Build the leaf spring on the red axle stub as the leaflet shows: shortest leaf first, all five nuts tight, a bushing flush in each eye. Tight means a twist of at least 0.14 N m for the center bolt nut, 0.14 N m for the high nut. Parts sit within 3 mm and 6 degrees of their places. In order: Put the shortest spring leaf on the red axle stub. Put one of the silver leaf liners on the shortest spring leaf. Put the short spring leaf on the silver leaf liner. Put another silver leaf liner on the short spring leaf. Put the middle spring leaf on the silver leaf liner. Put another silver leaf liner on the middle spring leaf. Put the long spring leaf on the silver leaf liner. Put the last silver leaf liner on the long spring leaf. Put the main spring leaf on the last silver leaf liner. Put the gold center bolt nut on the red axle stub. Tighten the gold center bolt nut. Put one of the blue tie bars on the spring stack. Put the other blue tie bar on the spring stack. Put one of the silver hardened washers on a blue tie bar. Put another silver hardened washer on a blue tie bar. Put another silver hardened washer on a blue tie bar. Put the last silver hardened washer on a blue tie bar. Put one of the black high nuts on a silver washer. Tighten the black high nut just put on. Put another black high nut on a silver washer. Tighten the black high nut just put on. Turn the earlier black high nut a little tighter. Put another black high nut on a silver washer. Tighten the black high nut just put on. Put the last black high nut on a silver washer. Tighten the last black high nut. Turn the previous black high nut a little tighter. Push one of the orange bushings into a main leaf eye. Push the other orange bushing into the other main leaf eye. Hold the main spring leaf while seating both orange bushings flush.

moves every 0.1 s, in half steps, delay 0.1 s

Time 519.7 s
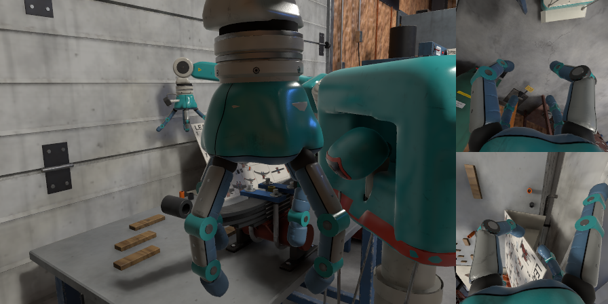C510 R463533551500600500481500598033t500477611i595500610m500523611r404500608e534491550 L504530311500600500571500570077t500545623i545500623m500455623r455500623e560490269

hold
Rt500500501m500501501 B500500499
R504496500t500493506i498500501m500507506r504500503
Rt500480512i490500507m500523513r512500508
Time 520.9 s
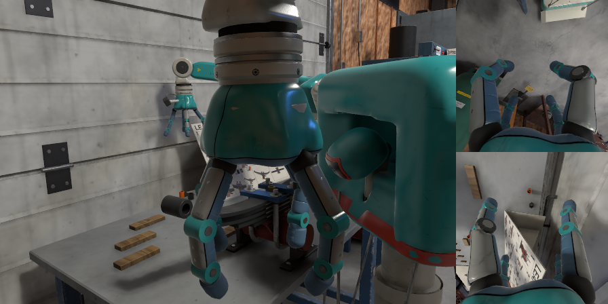C510 R462533551500600500481500598126t500427624i569500626m500572624r427500623e534491550 L504530311501600500571500570077t500545623i545500623m500455623r455500623e561490269

R502550500500502496500m500489499r512500500
R500582500500502494500t500510500i495500498m500489500r511500500 L502496500
R498606500500500494500t500507500i492500499m500488500r512500500
R498616502500500494500t500506500i490500499m500488500r512500500
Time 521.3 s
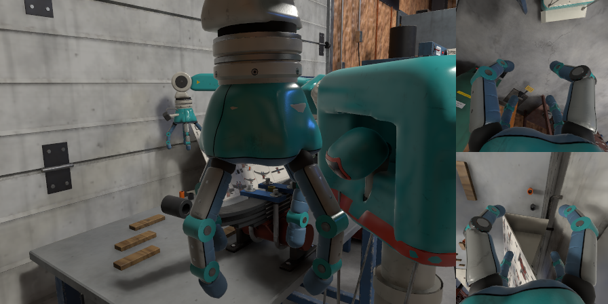C510 R462548551504600500482501598104t500441623i560500624m500558623r442500623e533495550 L504530311501600500571500570077t500545623i545500623m500455623r455500623e560490269

R500612502500502492500t500505500i489500500m500488500r512500500
R502600502t500506500i489500500m500488500r512500500
R502580500500500496500t500507500i488500500m500488500r512500500
R502552500502500496500t500508500i488500500m500488500r512500500
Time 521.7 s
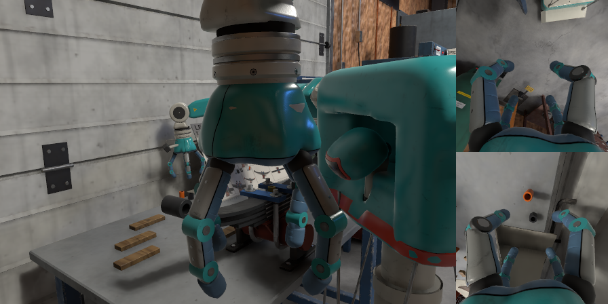C510 R462572551509600500483502598081t500449623i547500623m500544623r457500623e530505549 L504530311501600500571500570077t500545623i545500623m500455623r455500623e560490269

R502530500t500509500i488500500m500488500r512500500
R500512500500500500500t500508500i488500500m500488500r512500500
Rt500512500i488500500m500488500r512500500
Rt500512500i488500500m500495500r506500500
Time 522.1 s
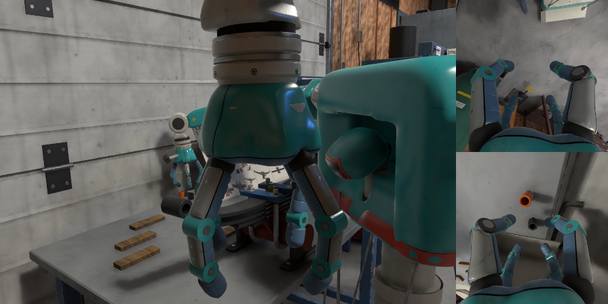C510 R462579551511599500483502598057t500459623i533500623m500530623r471500623e528510548 L504530311501600500571500570077t500545623i545500623m500455623r455500623e560490269

Rt500512500i494500500m500495500r505500500
Rt500510500m500499500r502500500
Rt500503499i493500498m500491498r508500498
Rt500503500i498500500m500498500r501500500
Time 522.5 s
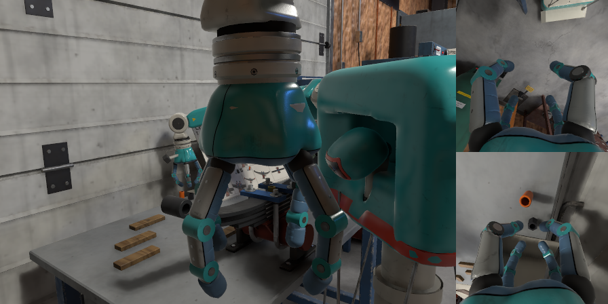C510 R462578551511599500483502598038t500474623i525500623m500525623r477500623e528510548 L504530311501600500571500570077t500545623i545500623m500455623r455500623e560490269

Rt500503499i496500499m500497499r503500499
Rt500506498i493500497m500494497r506500497 L504496498
Rt500501500i499500500m500499500r500500499
Rt500502500i496500499m500496499r504500499
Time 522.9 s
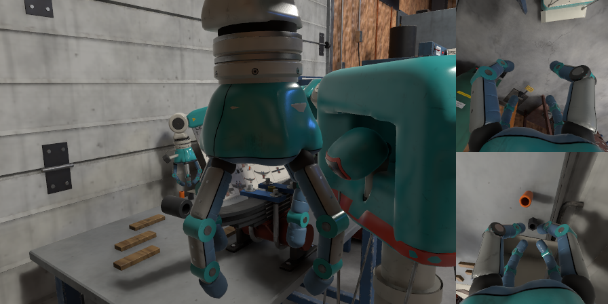C510 R462578551511599500483502598027t500478622i519500621m500518621r482500621e528510548 L504530311501600500571500570077t500545623i545500623m500455623r455500623e561490269

R502494500500500502500t500498501i506500502m500506502r494500502
R506486498500500508500t500499501i505500501
R512478498500500514500
R512478500500500514500
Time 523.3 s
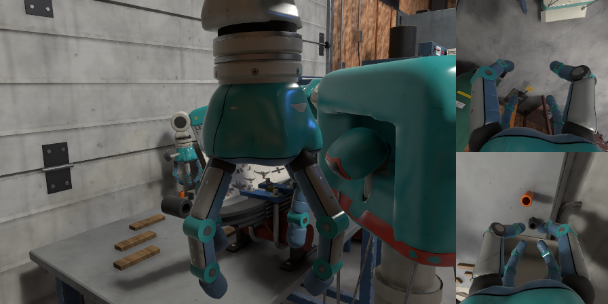C510 R463577551507600500483501598032t500476623i522500623m500522623r478500623e529508549 L504530311501600500571500570077t500545623i545500623m500455623r455500623e561490269

R508484500500500510500
R504492498500500506500
hold
hold
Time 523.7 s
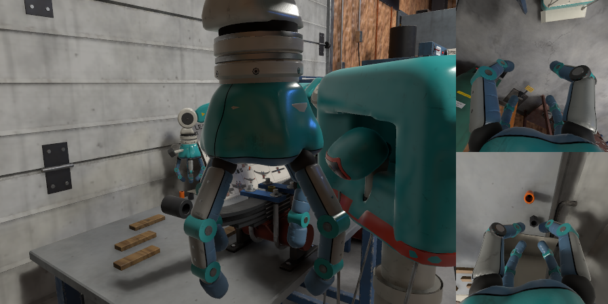C510 R464575551500600500483500598034t500476623i524500623m500524623r477500623e535505552 L504530311501600500571500570077t500545623i545500623m500455623r455500623e561490269

hold
hold
hold
hold
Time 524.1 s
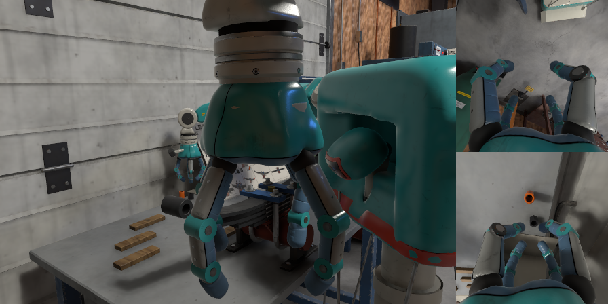C510 R464575551500600500483500598034t500476623i524500623m500524623r477500623e535505552 L504530311501600500571500570077t500545623i545500623m500455623r455500623e561490269

R500520506
R498544510
R498554508
R500550504
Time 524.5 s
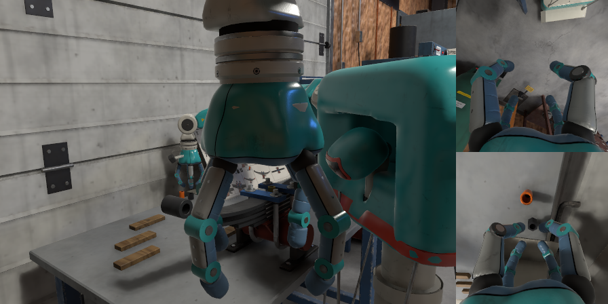C510 R464582552500600500483500599034t500476623i524500623m500524623r477500623e534507551 L504530311501600500571500570077t500545623i545500623m500455623r455500623e561490269

R502540500
R502528500
R502514500
hold
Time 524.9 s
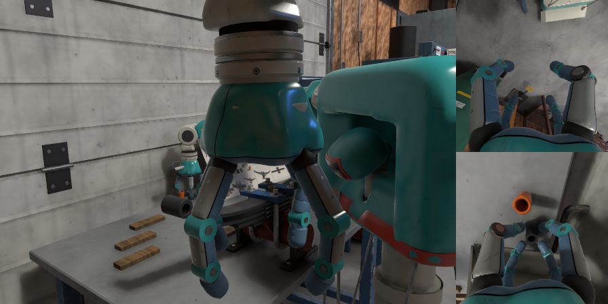C510 R464590552500600500483500598034t500476623i524500623m500524623r477500623e532512550 L504530311501600500571500570077t500545623i545500623m500455623r455500623e561490269

hold
Rt500504500i496500500m500496500r504500500
Rt500505500m500495500
Rt500505500i496500500m500495500r505500500
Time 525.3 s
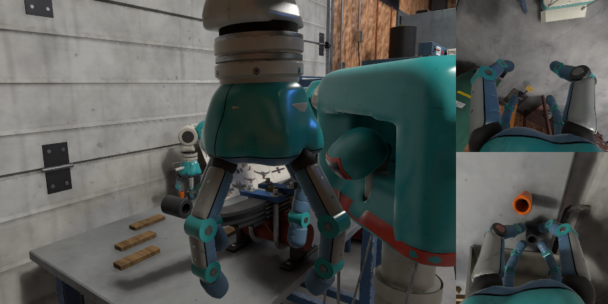C510 R464590552500600500483500598031t500478623i522500623m500522623r478500623e532513550 L504530311501600500571500570077t500545623i545500623m500455623r455500623e561490269

Rt500505500i495500500m500495500r505500500
Rt500505500m500495500r505500500
Rt500505500i495500500m500495500r505500500
Rt500505500i495500500m500495500r505500500
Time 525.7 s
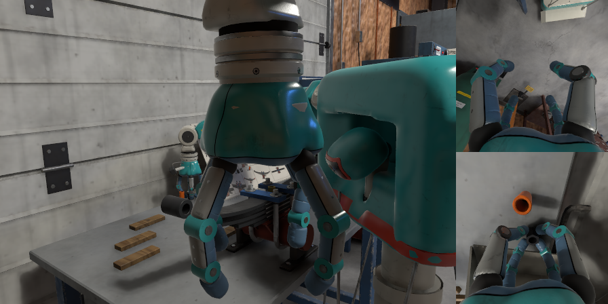C510 R464590552500600500483500598019t500484623i517500623m500517623r484500623e532513550 L504530311501600500571500570077t500545623i545500623m500455623r455500623e561490269

Rt500501500i497500500m500499500r505500500
Rt500503498i496500498m500495498r504500498
Rt500507496i491500495m500490495r509500495
Rt500511494i486500492m500485492r513500492
Rt500510495i487500493
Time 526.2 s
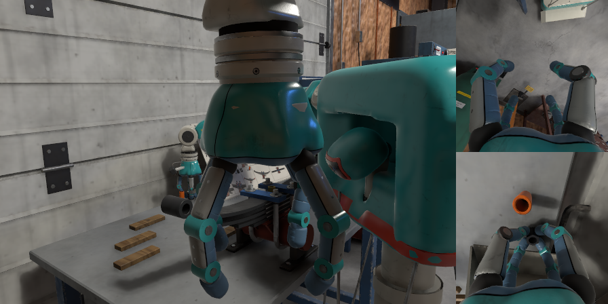C510 R464590552500600500483500598016t500486623i515500623m500515623r486500623e532513550 L504530311501600500571500570077t500545623i545500623m500455623r455500623e561490269

hold
hold
R502474494500496500500
R506452484500488500500
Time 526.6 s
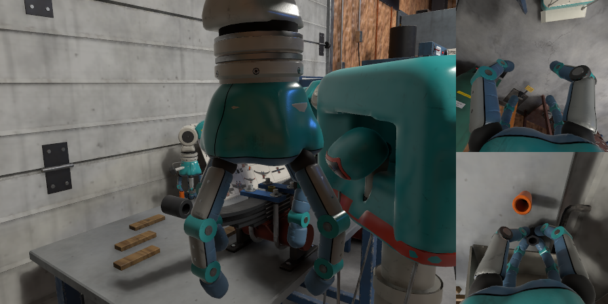C510 R464590552500600500483500598015t500486623i515500623m500515623r486500623e532513550 L504530311501600500571500570077t500545623i545500623m500455623r455500623e561490269

R522442452500462500500
R536444416500434500500
R541444400500422500500
R543444394498418498500
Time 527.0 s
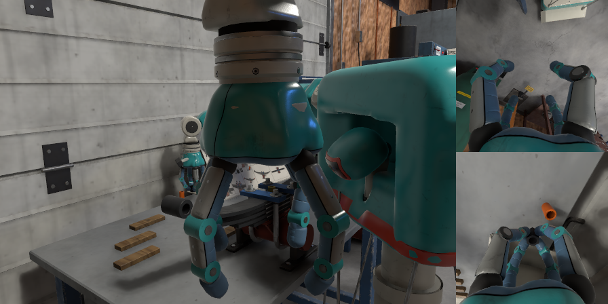C510 R468580542500600501455499590015t500486623i515500623m500515623r486500623e537505553 L504530311501600500571500570077t500545623i545500623m500455623r455500623e561490269

R545446392498416498500
R545446392498416500500
R545448392500414500500e492478494
R545452392500414498500
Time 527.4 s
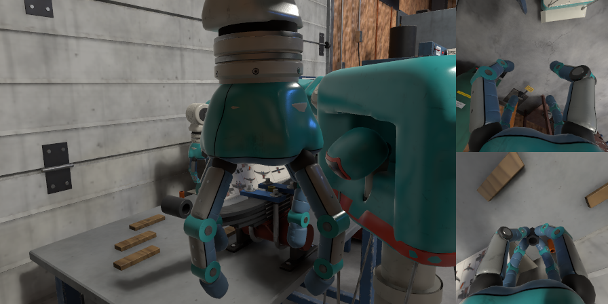C510 R478568518500600500411499545015t500486623i515500623m500515623r486500623e540499553 L504530311501600500571500570077t500545623i545500623m500455623r455500623e561490269

R545458390498414498500
R547460390498412498500
R547460388500412498500
R547462386500412500500
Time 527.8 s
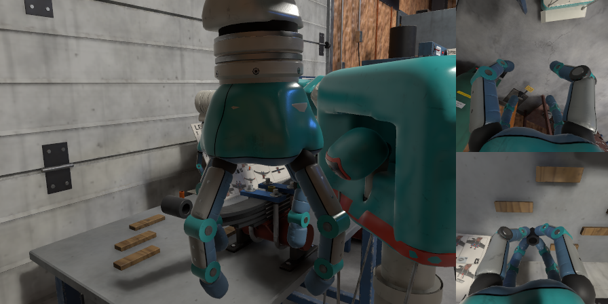C510 R488559494500600500402500480015t500486623i515500623m500515623r486500623e534498550 L504530311501600500571500570077t500545623i545500623m500455623r455500623e561490269

R547464388498414500500 L500498500
R547462390498414498500
R547462392500414498500
R545464394500418500500e416500412
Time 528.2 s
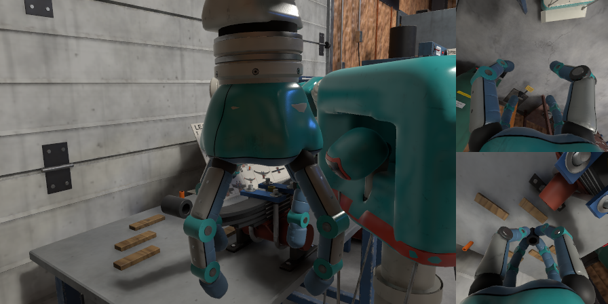C510 R499552469500600500437500422015t500486623i515500623m500515623r486500623e517503539 L504530311500600500571500570077t500545623i545500623m500455623r455500623e561490269

R540470408498430500500
R534474426498442498500
R524482450500460498500
R512488470500476500500
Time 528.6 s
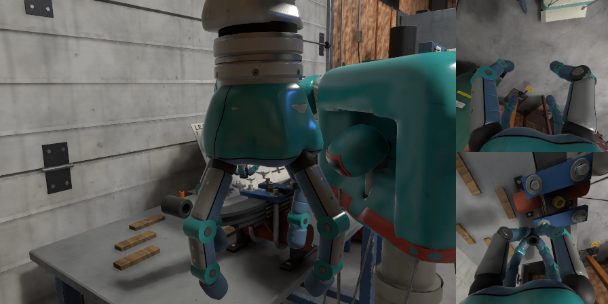C510 R508545449500600500487500401015t500486623i515500623m500515623r486500622e501503520 L504530311501600500571500570077t500545623i545500623m500455623r455500623e561489269

R508492486
R504494498498498500500
hold
hold
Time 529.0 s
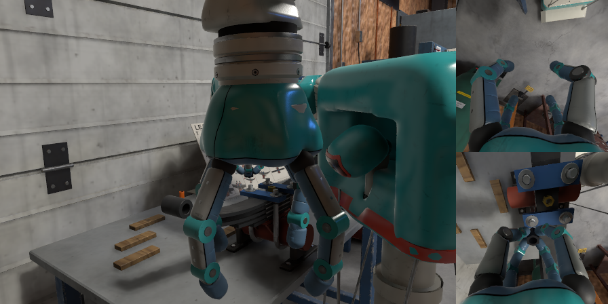C510 R509544445500600500498500400015t500486623i515500623m500515623r486500622e498503516 L504530311501600500571500570077t500545623i545500623m500455623r455500623e561489269

hold
hold
hold
R506508504
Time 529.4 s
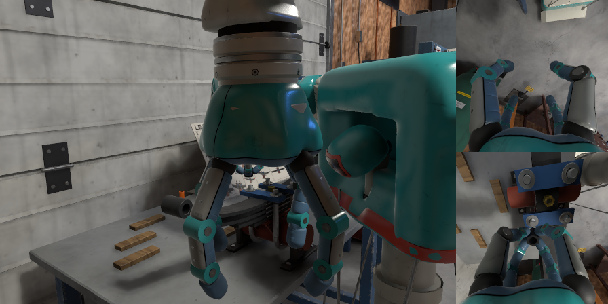C510 R509544445500600500498500400015t500486623i515500623m500515623r486500622e498503516 L504530311501600500571500570077t500545623i545500623m500455623r455500623e561489269

R512516508502500502500
R510516508
R504510504
R502504500
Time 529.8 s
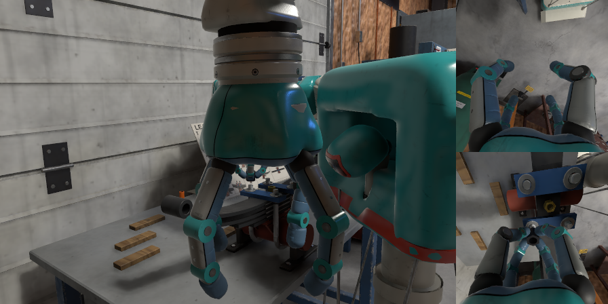C510 R510547446499600501498501400015t500486623i515500623m500515623r486500622e499504517 L504530311501600500571500570077t500545623i545500623m500455623r455500623e561489269

hold
hold
hold
R500498502
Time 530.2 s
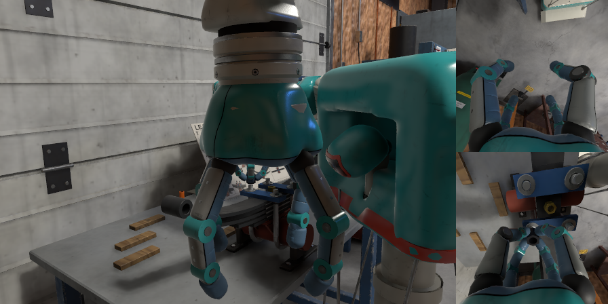C510 R511548446499600501498501400015t500486623i515500623m500515623r486500622e499505517 L504530311501600500571500570077t500545623i545500623m500455623r455500623e561489269

R500500500
R500500500
R500500498m501486493r511500495
R500502498
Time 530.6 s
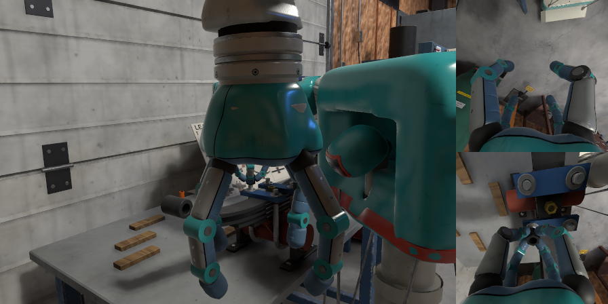C510 R510549446499600501498501400015t500486623i515500623m500515623r486500622e499506517 L504530311501600500571500570077t500545623i545500623m500455623r455500623e561489269

hold
R500500500
R502502500
R502502502
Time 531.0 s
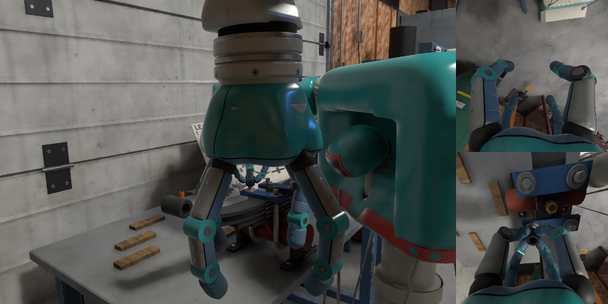C510 R510550446499600501498501400015t500486623i515500623m500515623r486500623e499506517 L504530311501600500571500570077t500545623i545500623m500455623r455500623e561489269

R502502502
hold
R500498500
hold
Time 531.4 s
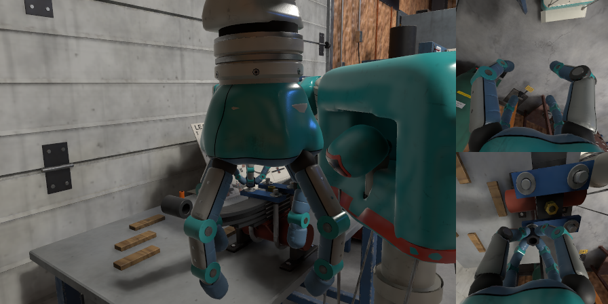C510 R510550446499600501498501400015t500487623i515500623m500515623r486500623e499507517 L504530311501600500571500570077t500545623i545500623m500455623r455500623e561489269

hold
hold
hold
hold
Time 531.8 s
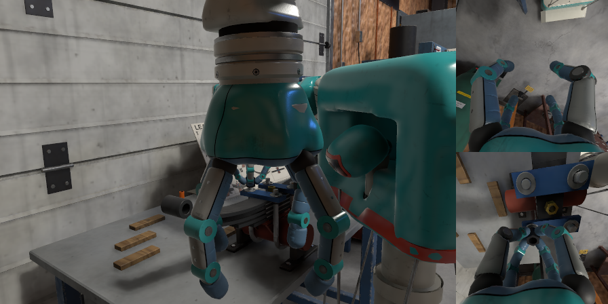C510 R510550446499600501498501400015t500487623i515500623m500515623r486500623e499507517 L504530311501600500571500570077t500545623i545500623m500455623r455500623e561489269

R500498500500524500500t500511494i485500492m501483490r514500492
R500498500500550500500t500515491i478500487m501477485r521500487
R502498502500578500500t500516491m501476485
R502496502500602502500i477500486m501476485
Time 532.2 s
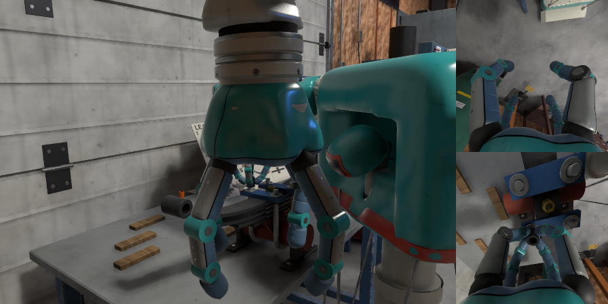C510 R510550446500600501480501402014t500487623i515500622m500514623r487500622e499507517 L504530311501600500571500570077t500545623i545500623m500455623r455500623e561489269

R502496500500610500500m501476485r521500487
R502496500500612500500
R502496500500614500500
R502496500500612500500e500490502
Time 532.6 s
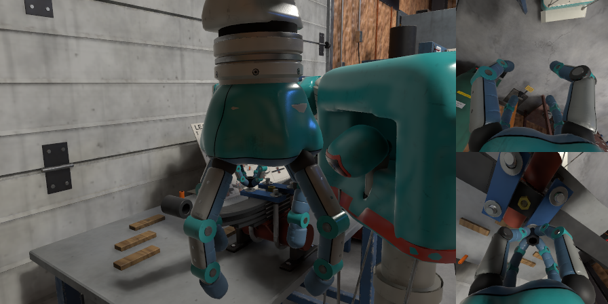C510 R510550446499600501415500447014t500487623i515500622m500514623r487500622e499506517 L504530311501600500571500570077t500545623i545500623m500455623r455500623e561489269

R502496500500614500500m501476485
R502496498500614502500m501476485
R500496498500612502500m501476485
R500496498498612500500m501476485
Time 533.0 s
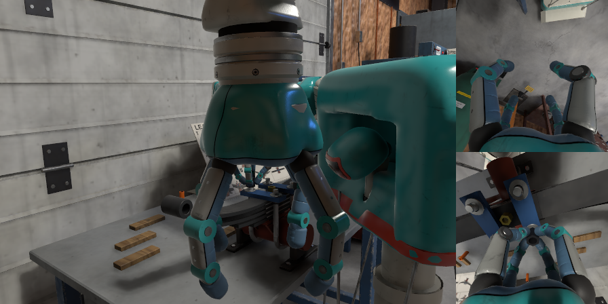C510 R511550446499600501405499530014t500487623i515500622m500514623r487500622e499504517 L504530311501600500571500570077t500545623i545500623m500455623r455500623e561490269

R500496498498614500500m501476485
R500496498500614500500m501476485
R500496498500612500500m501476485e500488502
R500496498500612502500m501476485
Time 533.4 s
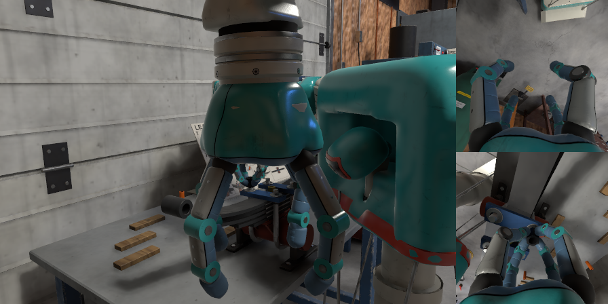C510 R511551446500600501460499592014t500487623i515500622m500514623r487500622e499503517 L504530311501600500571500570077t500545623i545500623m500455623r455500623e561490269

R498496500500614502500m501476485
R498496500500614500500m501476485
R498496500500614500500m501476485
R498496500500614500500m501476485
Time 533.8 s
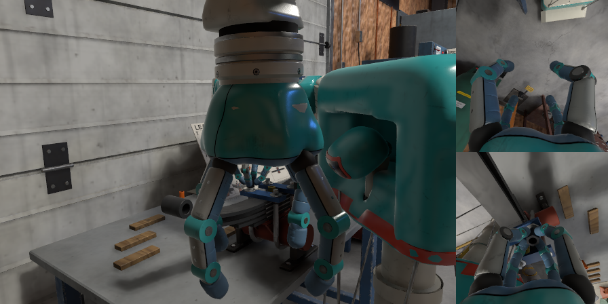C510 R511551446499600501544499590014t500487623i515500622m500514623r487500622e499501517 L504530311501600500571500570077t500545623i545500623m500455623r455500623e561490269

R498496500500612500500m501476485
R498494500500612502500t500516491m502476485e500482502
R498494502500614502500m502476485
R498496502500614500500m502476485
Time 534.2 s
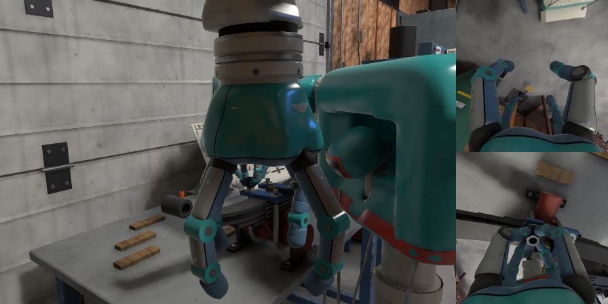C510 R510551445499600501597500526014t500487623i515500622m500514623r487500622e499499517 L504530311501600500571500570077t500545623i545500623m500455623r455500623e561490269

R500494502500614500500m502476485
R500494502500612500500m502476485
R500494502500612500500m502476484
R500494502500606502500m502476484
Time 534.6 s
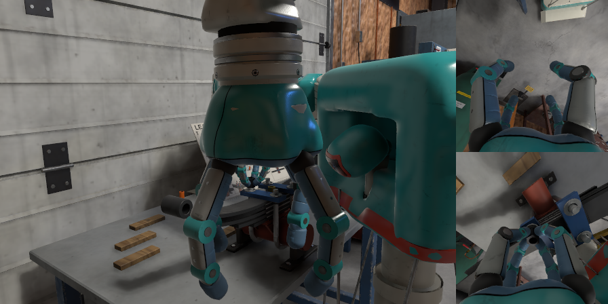C510 R510551446500600501582501443014t500487623i515500622m500514623r487500622e499498517 L504530311501600500571500570077t500545623i545500623m500455623r455500623e561489269

R500494502500566502500m502476484
R500494500500522500500m502476484
Rm502476484
R500494500500500500500m502476485
